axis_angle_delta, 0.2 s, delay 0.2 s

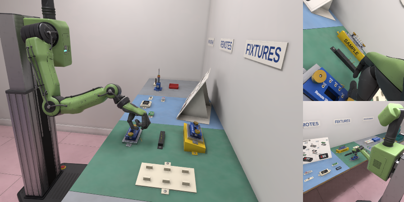R 573 -293 51, 14 -26 -96, 99 -3 15, 2, tips 17 34 106, 18 59 108, 7 43 73, -10 40 66. Base. Camera 646 -1129 475, -3 95 -31, 100 4 4

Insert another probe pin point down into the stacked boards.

position: 8.5 0.6 -0.5; rotation: -0.15 0.12 0.98 3.4; gripper: 0.5; thumb: 0.0 -0.1 0.0; index: 0.0 0.2 0.0; middle: 0.0 0.0 0.2; ring: 0.0 0.0 0.0
base: 0.0 0.0 0.0
